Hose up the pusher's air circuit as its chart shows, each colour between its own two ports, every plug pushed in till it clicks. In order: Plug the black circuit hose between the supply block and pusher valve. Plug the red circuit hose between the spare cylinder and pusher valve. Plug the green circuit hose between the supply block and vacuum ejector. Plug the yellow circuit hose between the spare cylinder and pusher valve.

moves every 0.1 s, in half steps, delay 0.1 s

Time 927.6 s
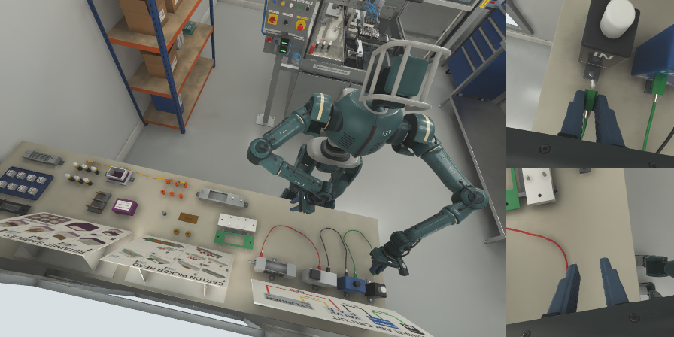C559 R568743348459591507514499599027e524677376 L661763281490591460402497519015e727681337

Re496496503
hold
hold
hold
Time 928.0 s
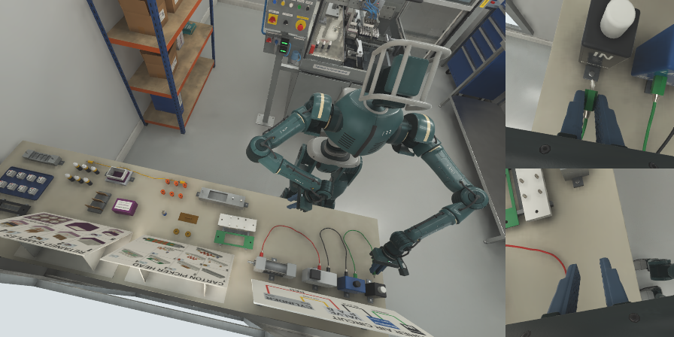C559 R566743350458590508517499599027e523677376 L661763281490591460402497519015e727681337

L499500494
L498502490
L496502491500502500500
L498502490
L498500488
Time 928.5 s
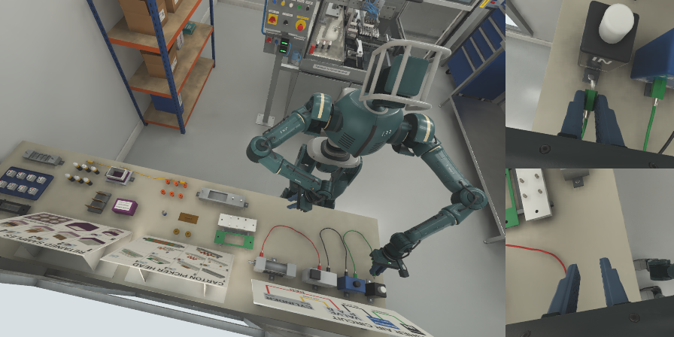C559 R567743349458590508517499599027e523677376 L660763280489591460402497520015e726681336

L498500488498500500500
L498500490
L498500490
L496500491
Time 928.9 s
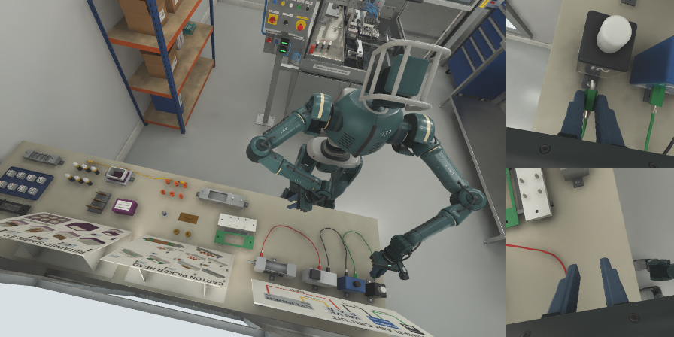C559 R567743349458590508517499599027e523677376 L660763277489591459402497520015e724682336

L496500491
L498500488
L498500488
L498500488
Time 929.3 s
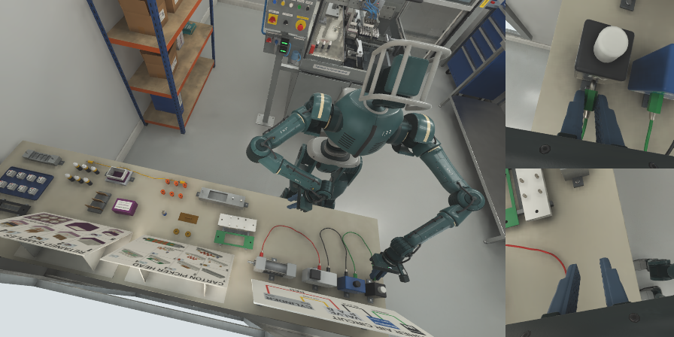C559 R567743349458590508517499599027e523677376 L660763275489591459402497520015e723682335

L497502486
L497502484
L497502482
L497502482
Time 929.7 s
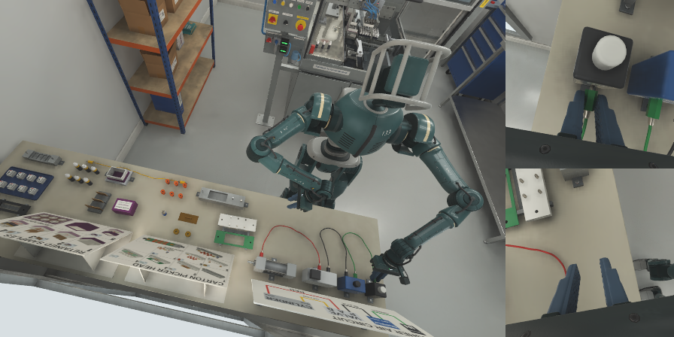C559 R567743350458590508517499599027e523677376 L659763274489591460402497519015e722682335

L496502478
L495502474
L495502472
L496502478
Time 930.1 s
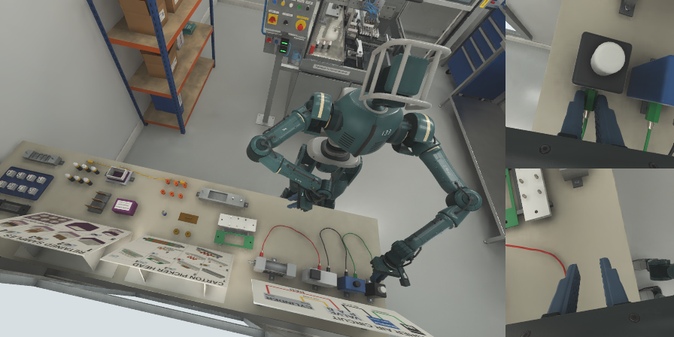C559 R567743350458590508517499599027e523677376 L659763272490591461402497519015e720683334

hold
L496502480
L497502486
L498502490
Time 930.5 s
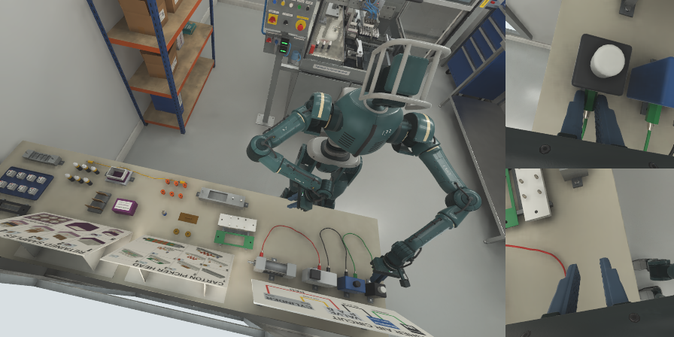C559 R567743350458590508517499599027e523677376 L659763272490591461402497520015e721683334

L499502496
L500502500
L501502504
hold
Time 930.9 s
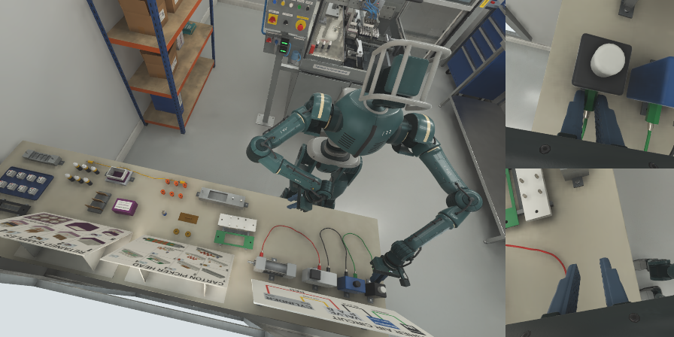C559 R566743349458590508517499599027e523677376 L659763272489591459402497520015e722683335

hold
L501500504502500500512
hold
hold
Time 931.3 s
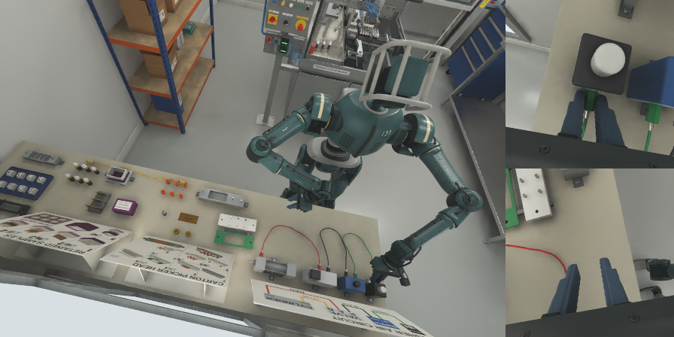C559 R566743349458590508517499599027e523677376 L659763273489591459402497520021e722683335

L500500500
L500498500
L502478510
L506452523500498500500
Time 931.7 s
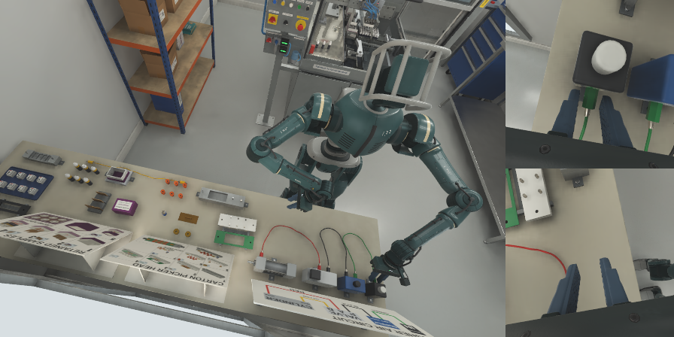C559 R567743349458590508517499599027e523677376 L659763273489591460402497520027e723682335

L512438543500480500500e528458509
L516440562500460500500
L520450574502442500500
L520466576504432499500
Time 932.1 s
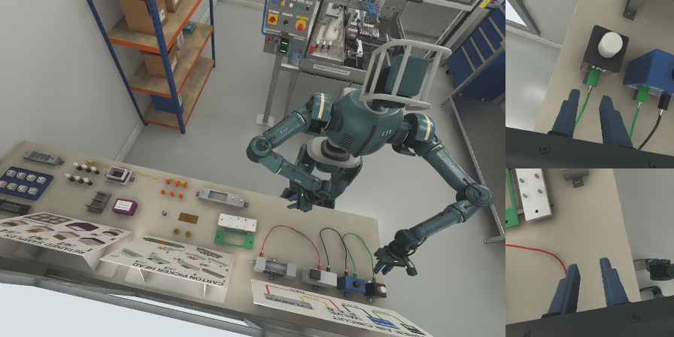C559 R567743349458590508517499599027e523677376 L662750284497591458400497500027e728674337

L520474576504428499500
L518478578502426498500
L519484580502426498500e480492491
L517488580504426499500e478496492
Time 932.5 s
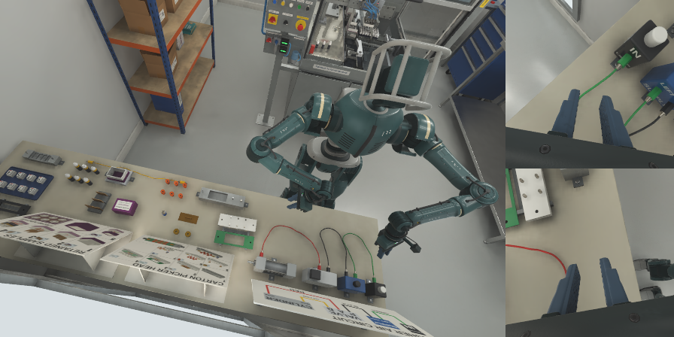C559 R567743349458590508517499599027e523677376 L666744300519591463414497449027e726672336

L518494584504424499500e482502493
L517500582504426497500
L516500576504432497500
L513502569504440499500
